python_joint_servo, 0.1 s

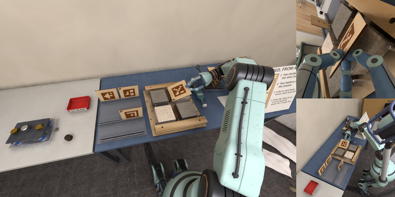R joints 36 54 61 50 108 42, 478 -160 109, -7 91 -41, -2 -42 -91, 1, tips 0 -11 147, 6 4 146, -5 4 146. Torso joints 212. Base. Head -12 53. Camera 49 195 627, 60 -12 -79, -20 -98 0
arm.servo_j([0.635, 0.940, 1.071, 0.881, 1.878, 0.730])
arm.gripper.move(0.001)
arm.move_thumb(0.000, -0.011, 0.147)
arm.move_index(0.006, 0.004, 0.146)
arm.move_middle(-0.005, 0.004, 0.146)
torso.move(0.212)
base.move(0.000, 0.000, 0.000)
head.move(-0.201, 0.918)

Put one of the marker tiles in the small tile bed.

arm.servo_j([0.635, 0.935, 1.083, 0.852, 1.831, 0.705])
arm.gripper.move(0.000)
arm.move_thumb(0.000, 0.000, 0.142)
arm.move_index(-0.004, -0.002, 0.139)
arm.move_middle(0.006, -0.004, 0.139)
head.move(-0.204, 0.917)
